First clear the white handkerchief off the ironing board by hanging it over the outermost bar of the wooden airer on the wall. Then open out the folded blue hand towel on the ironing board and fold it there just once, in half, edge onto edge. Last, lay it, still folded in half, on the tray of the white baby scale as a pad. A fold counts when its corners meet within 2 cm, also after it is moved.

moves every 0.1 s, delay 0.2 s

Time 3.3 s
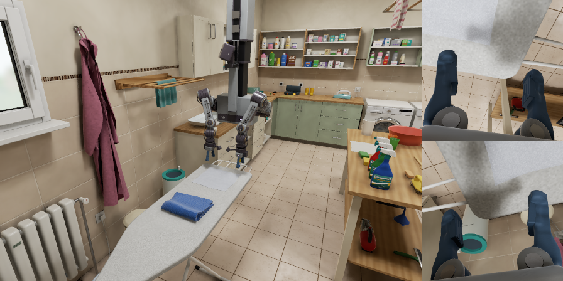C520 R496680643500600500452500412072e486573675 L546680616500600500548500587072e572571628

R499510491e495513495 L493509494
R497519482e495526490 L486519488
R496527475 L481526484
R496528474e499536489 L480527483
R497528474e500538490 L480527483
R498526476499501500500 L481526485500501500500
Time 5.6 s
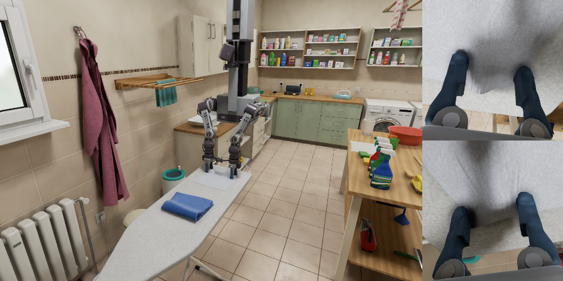C520 R494696629500600500451500413048e486594669 L535696606500600500549500587048e563590626

R501502499500500500490 L499502500500500500490
R501502499500500500490 L499502500500500500490
R501502500500500500490 L499502500501500500490
R501503500500500499490 L499502500501500500490
R501503500500500499490 L500502500500500500490
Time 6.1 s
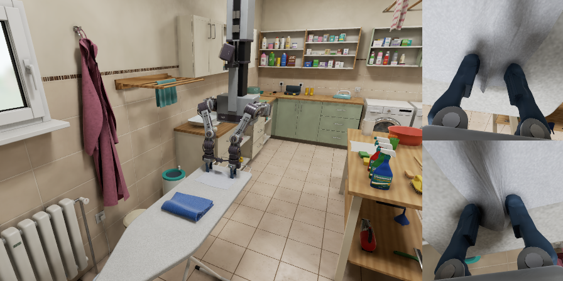C520 R494696628499600500451500413026e487595669 L534696606500600499549501587025e562590626

R501503500500500500492 L500502501500500500492
R501503500500500500493 L500502501500500500495
R500504498500500500495 L499502500
hold
hold
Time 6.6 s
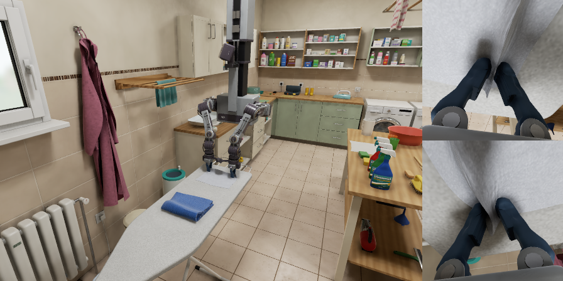C520 R495696628500600500451500413004e487595669 L534696606500600500549500587003e562590626

hold
hold
R498487496 L498486496
R496471492 L495470492
R493456489 L493456489
R493450490 L492451490e508467506
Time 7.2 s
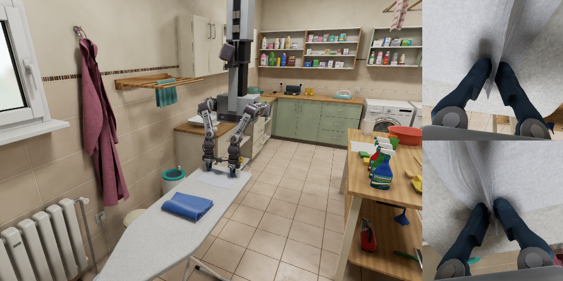C520 R494695627500600500451500413003e487595669 L533694605500600500549500587003e562590626

R491447494498500501500 L492448494498499501500e509464509
R490444497496500503500 L491444497496499502500e511461512
R488441500494499504500 L489440501494499503500
R486438503493499504500 L488438503493499504500
R485436504492499504500 L487437505492499504500
